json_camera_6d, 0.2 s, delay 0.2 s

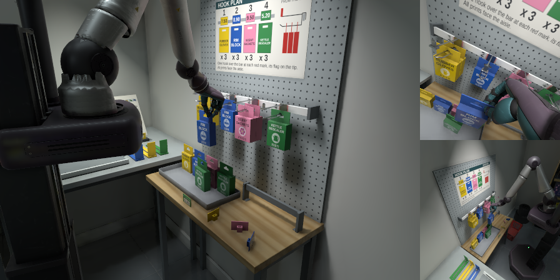R 1 -104 1086, -5 84 54, 83 -27 49, 0, tips 15 40 124, 24 51 125, 5 53 124, -10 42 56, -22 42 51. Base. Camera 606, 0 -95 -31
{"arm": {"position": [0.001, -0.104, 1.086], "rotation": [-0.560, -0.475, 0.679, 0.827, -0.269, 0.493], "gripper": 0.000, "thumb": [0.015, 0.040, 0.124], "index": [0.024, 0.051, 0.125], "middle": [0.005, 0.053, 0.124], "ring": [-0.010, 0.042, 0.056], "little": [-0.022, 0.042, 0.051]}, "base": [0.000, 0.000, 0.000]}

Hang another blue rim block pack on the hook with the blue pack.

{"arm": {"position": [0.018, -0.146, 1.110], "rotation": [-0.559, -0.481, 0.676, 0.828, -0.268, 0.493], "gripper": 0.000, "thumb": [0.017, 0.057, 0.117], "index": [0.021, 0.042, 0.121], "middle": [0.006, 0.046, 0.121], "ring": [-0.010, 0.043, 0.056], "little": [-0.021, 0.042, 0.051]}, "base": [0.000, 0.000, 0.000]}
